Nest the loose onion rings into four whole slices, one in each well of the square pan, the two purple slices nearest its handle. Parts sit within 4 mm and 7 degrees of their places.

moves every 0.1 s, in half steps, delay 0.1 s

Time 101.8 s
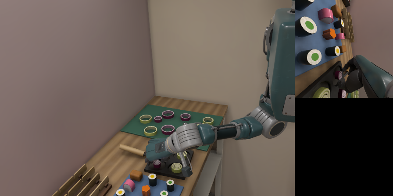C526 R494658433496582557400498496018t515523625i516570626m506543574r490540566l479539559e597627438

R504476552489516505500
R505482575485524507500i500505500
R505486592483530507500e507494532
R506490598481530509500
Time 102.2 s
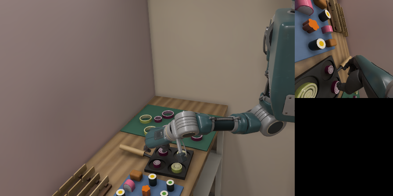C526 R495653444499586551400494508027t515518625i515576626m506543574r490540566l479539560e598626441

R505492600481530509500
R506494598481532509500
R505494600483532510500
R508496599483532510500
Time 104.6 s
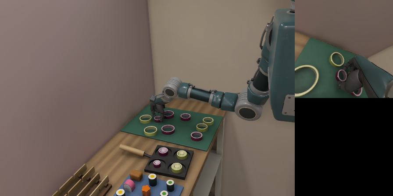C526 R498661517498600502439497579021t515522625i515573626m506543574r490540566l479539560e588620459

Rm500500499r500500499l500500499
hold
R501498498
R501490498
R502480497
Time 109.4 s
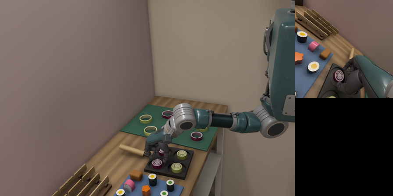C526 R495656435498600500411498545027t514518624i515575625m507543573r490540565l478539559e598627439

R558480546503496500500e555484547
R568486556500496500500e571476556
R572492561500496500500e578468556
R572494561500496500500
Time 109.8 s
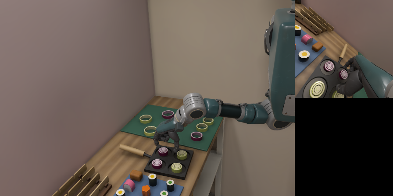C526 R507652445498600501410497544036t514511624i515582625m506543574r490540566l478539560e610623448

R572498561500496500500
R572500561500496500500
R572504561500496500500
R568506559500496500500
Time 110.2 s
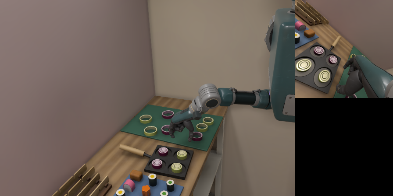C526 R523651459498600501409498541036t514511624i515582625m506543574r490540566l478539560e628614458

R563508553501496498500
R555508544501496498500
R538508532
R522506521
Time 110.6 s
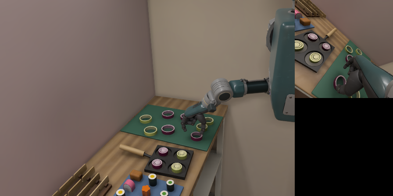C526 R536653471498600501408498538036t514511624i515582625m506543574r490540566l478539560e643600465

R509504509
hold
R501500498
hold
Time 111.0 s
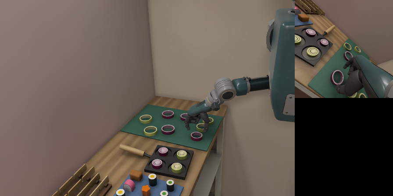C526 R540654474498600501408498538036t514511624i515582625m506543574r490540566l478539560e646597466

R500500497
R500506497
R500512497
R500518497
R500520497
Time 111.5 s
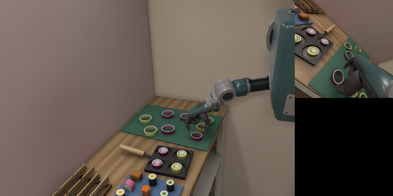C526 R540655474498600501408498538036t514511624i515582625m506543574r490540566l478539560e646597466

R500520497
R500520497t500504500i500497500
R500516497t500506500i500495500
R498508499i500495500
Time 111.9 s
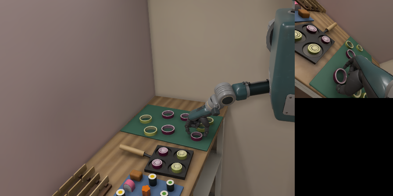C526 R540660474498600501408498538036t514512624i515581625m506543574r490540566l478539560e645599464

R500504500t500505500i500495500
Rt501500500i501499500
Rm500500499l501500499
Rr500500499
Rt500501500i500499500m500500498
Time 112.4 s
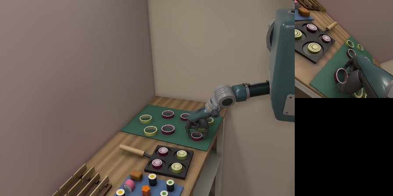C526 R540661474498600501408498538031t515515624i516578625m506543574r490540566l479539559e645600464

hold
R500494497
R500486497
R497476498t500502500
R492468494e497488518
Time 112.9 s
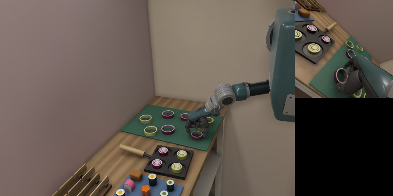C526 R540659474498600501408498538031t515515624i515578625m507543572r490540565l479539559e645599464

R479460485
R460456474t500501500
R438462463
R418478453
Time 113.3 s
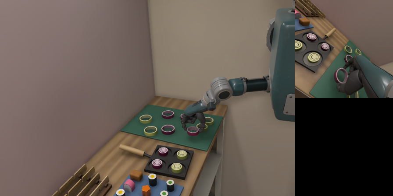C526 R533651470498600501408498538031t515515624i515578625m507543572r490540565l479539559e641600467

R407492448
R405500447
R411506449
R424510455
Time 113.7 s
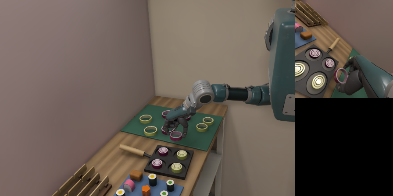C526 R513649459498600501407498538031t515515624i515578625m507543572r490540565l479539559e621614463

R442510464
R461508475
R479506485
hold
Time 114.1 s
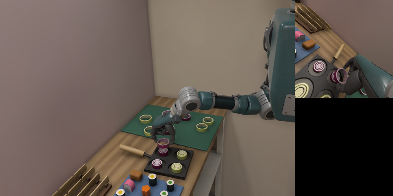C526 R502651453499600501407498538031t515515624i515578625m507543572r490540565l479539559e606620457

R500500497
hold
hold
R501514498
R502528497
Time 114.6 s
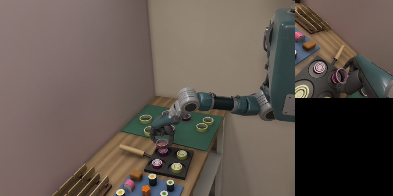C526 R501652452498600501407498538031t515515624i515578625m507543572r490540565l479539559e605621457

R503528495
R502522497
R501520498
R501520498
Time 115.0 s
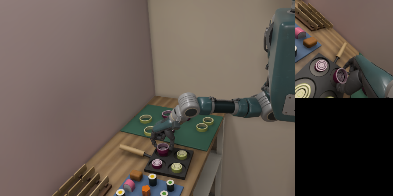C526 R501657452498600501407498538031t515515624i515578625m507543572r490540565l479539559e607621455

R502514497i500499500
R502508497t500499500i500501500
Rt500498500i500502500
R501502498t500497500i500503500
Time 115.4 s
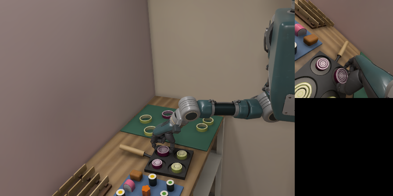C526 R501660452498600501407498538031t515515624i515578625m507543572r490540565l479539559e607621455

hold
Rt500497500
R502500497t500497500
R502492497t500496500
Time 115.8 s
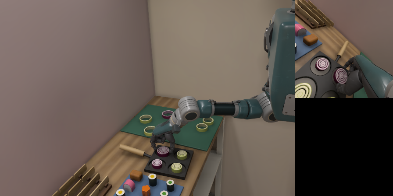C526 R501660452498600501407498538033t515514624i515581625m507543572r490540565l479539559e607621455

R502482497
R504470501t500499500m500500501r500500501
R510466507i500501500l500500501
R525472520m500500502
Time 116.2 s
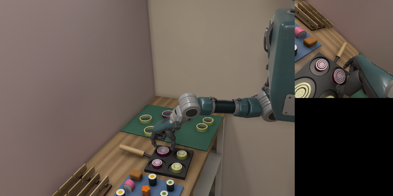C526 R502656453498600501407498538037t515511624i515581625m506543573r490540565l479539559e607621455

R541482532
R559486545
R570488553
R575490556
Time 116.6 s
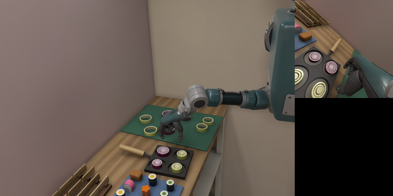C526 R512652461498600501407498538037t515511624i515582625m506543574r490540566l479539559e616617461

R576494559
R576498559e580430540
R574500558
R574502558
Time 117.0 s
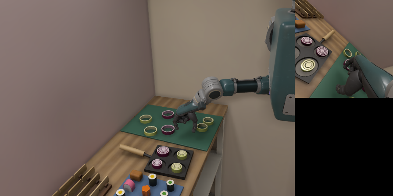C526 R529652475498600501407498538037t515511624i515582625m506543574r490540566l479539559e633604469

R572506557
R567508551
R556510542
R539508531
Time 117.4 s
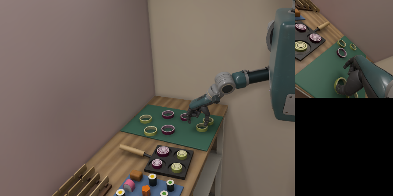C526 R544653487498600500408498538037t515511624i515582625m506543574r490540566l479539559e647589473

R525506520
R511504508
hold
hold
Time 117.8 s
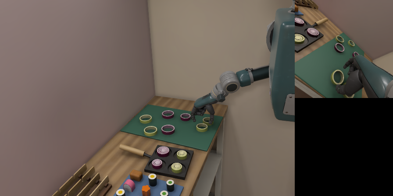C526 R549654491498600501408498538037t515511624i515582625m506543574r490540566l479539559e651583473

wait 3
R498500499
hold
hold
R500500497
hold
R500508497
R500522497
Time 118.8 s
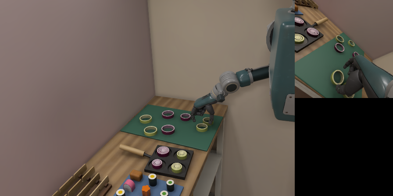C526 R549655491498600501408498538037t515511624i515582625m506543574r490540566l479539559e651584473

R500528497
R500524497
R500516497t500505500i500495500
R500512497
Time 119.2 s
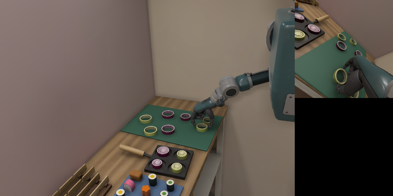C526 R549660490498600501408498538037t515511624i515582625m506543574r490540566l479539559e650586472

Rt500505500i500495500
R500502500t500499500i500499500
Rt500501500i500499500m500500499
Rr500500499l500500499
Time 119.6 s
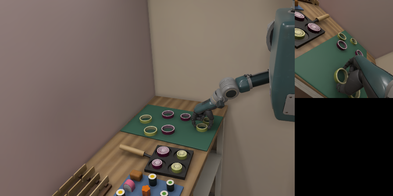C526 R549661491498600501408498538032t515514624i515578625m506543574r490540566l479539559e650587471

R500500497
R500494497i500498500m500500499
R500486497
R496476495
R494468491
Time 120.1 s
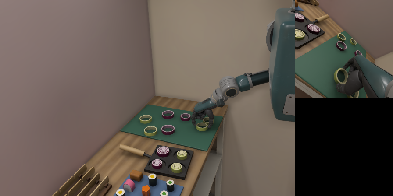C526 R549659490498600501408498538031t515514624i515578625m507543573r490540565l479539559e650586472

R488460479
R476458461
R463464442
R452478423
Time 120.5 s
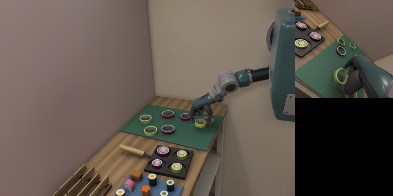C526 R545651485498600501408498538031t515514624i515577625m507543573r490540565l479539559e650586472

R444490413
R442496409
R444500410
R444506410
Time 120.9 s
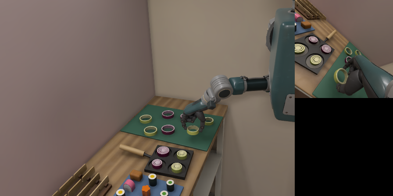C526 R533649466498600501408498538031t515514624i515577625m507543573r490540565l479539559e641601467

R447508415
R454510427
R465510443
R476510461
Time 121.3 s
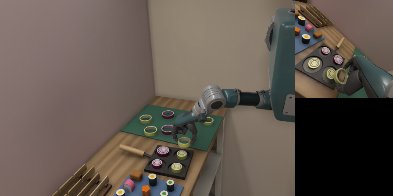C526 R522650449498600501407498538031t515514624i515577625m507543573r490540565l479539559e627615456

R487506476
R495502489
hold
hold
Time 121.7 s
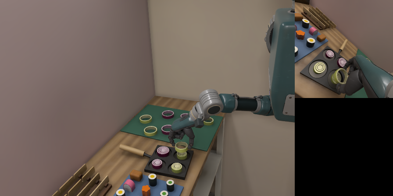C526 R519652445498600501407498538031t515514624i515577625m507543573r490540565l479539559e623618452

hold
hold
R500516497
R500530497
R501528496
